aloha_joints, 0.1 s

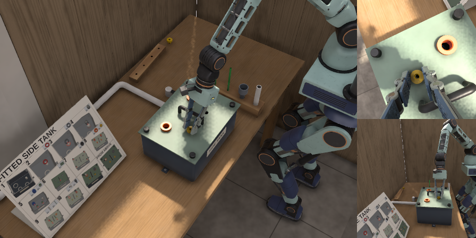R joints -28 45 30 102 -28 21 -9, 364 479 178, 6 34 -94, 99 -17 0, 26. Torso joints 338. Base. Camera -113 1239 1324, 36 -52 -78, -82 -57 -1
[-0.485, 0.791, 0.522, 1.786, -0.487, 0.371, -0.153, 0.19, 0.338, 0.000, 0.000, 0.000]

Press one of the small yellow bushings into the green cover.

[-0.502, 0.814, 0.500, 1.781, -0.498, 0.349, -0.145, 0.00, 0.338, 0.000, 0.000, 0.000]
